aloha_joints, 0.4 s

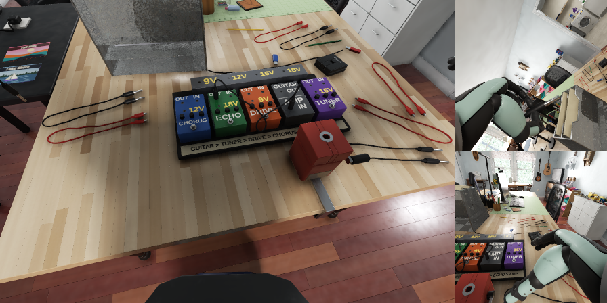R joints 97 131 -80 124 -67 44 -154, 440 -372 270, 18 62 -76, 96 -27 0, 81, tips 13 -10 103, 18 89 104, 3 90 105. L joints 137 87 -72 47 -84 100 107, 539 421 572, 50 -20 -84, -58 64 -50, 3, tips 15 -27 91, 16 -48 92, 5 -38 52. Torso joints 163. Base. Head -1 44. Camera 191 -2 472, 54 -2 -84, -2 -100 1
[2.394, 1.511, -1.261, 0.819, -1.468, 1.743, 1.866, 0.04, 0.015, -0.027, 0.091, 0.016, -0.048, 0.092, 0.005, -0.038, 0.052, 1.699, 2.288, -1.389, 2.163, -1.175, 0.767, -2.679, 1.00, 0.013, -0.010, 0.103, 0.018, 0.089, 0.104, 0.003, 0.090, 0.105, 0.163, 0.000, 0.000, 0.000, -0.024, 0.769]

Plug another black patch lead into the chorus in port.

[2.438, 1.480, -1.257, 0.775, -1.501, 1.749, 1.846, 0.00, 0.017, -0.043, 0.083, 0.018, -0.034, 0.082, 0.005, -0.038, 0.052, 1.700, 2.288, -1.389, 2.163, -1.174, 0.768, -2.680, 1.00, 0.013, -0.010, 0.103, 0.018, 0.089, 0.104, 0.003, 0.090, 0.105, 0.163, 0.000, 0.000, 0.000, -0.024, 0.769]
